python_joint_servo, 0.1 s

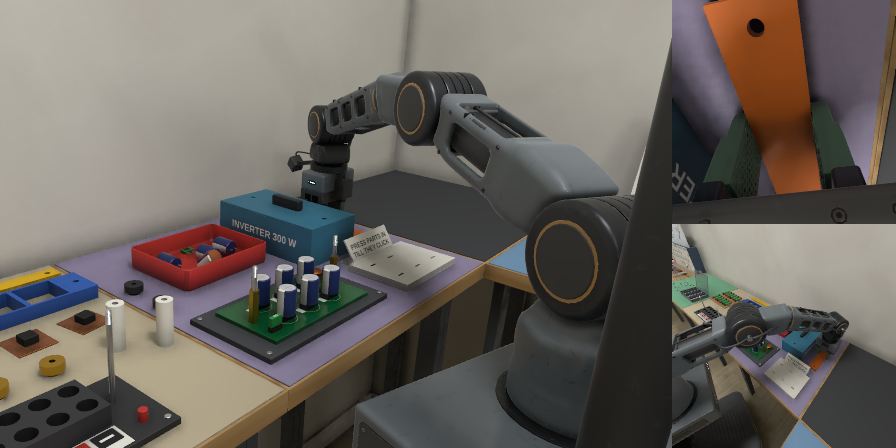R joints 11 66 43 0 70 -27, 679 -125 12, 1 -1 -100, 28 -96 1, 39. Torso joints 421. Base. Camera -208 537 378, 75 -58 -32, -59 -80 7
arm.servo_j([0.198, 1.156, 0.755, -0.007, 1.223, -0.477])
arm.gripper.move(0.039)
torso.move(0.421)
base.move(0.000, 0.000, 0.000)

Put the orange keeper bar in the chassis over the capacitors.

arm.servo_j([0.197, 1.123, 0.754, -0.007, 1.257, -0.467])
arm.gripper.move(0.029)
